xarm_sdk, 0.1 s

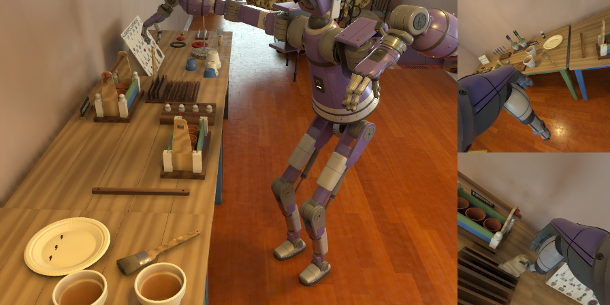R 396 -757 1036, 0 0 -100, 81 -58 0, 26, tips 15 26 124, 21 67 125, 4 67 125, -12 68 122. L 342 442 1192, 0 0 -100, -100 0 0, 96, tips 15 12 123, 21 -106 124, 4 -106 125, -13 -107 122. Base. Camera 1213 1106 1663, -48 -70 -53, -83 55 1
right.set_servo_cartesian([396.4, -757.0, 1036.3, 179.8, 0.1, 54.4])
right.set_gripper_position(232)
right.move_thumb(15.1, 25.9, 124.3)
right.move_index(21.0, 67.0, 125.2)
right.move_middle(4.3, 67.3, 125.3)
right.move_ring(-12.5, 67.6, 121.8)
left.set_servo_cartesian([342.4, 441.8, 1192.0, 179.9, -0.1, -90.0])
left.set_gripper_position(850)
left.move_thumb(15.1, 12.0, 123.1)
left.move_index(21.1, -105.7, 124.2)
left.move_middle(4.0, -106.2, 125.3)
left.move_ring(-12.5, -106.9, 121.5)
base.move(0.0, 0.0, 0.0)

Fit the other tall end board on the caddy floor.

right.set_servo_cartesian([396.7, -757.5, 1023.8, 179.8, 0.1, 54.4])
right.move_thumb(15.3, 25.8, 124.3)
right.move_index(21.0, 66.9, 125.2)
right.move_middle(4.1, 67.0, 124.6)
right.move_ring(-12.5, 68.2, 122.1)
left.set_servo_cartesian([342.4, 441.7, 1192.0, 179.9, -0.1, -90.0])
base.move(0.1, 0.0, 0.0)
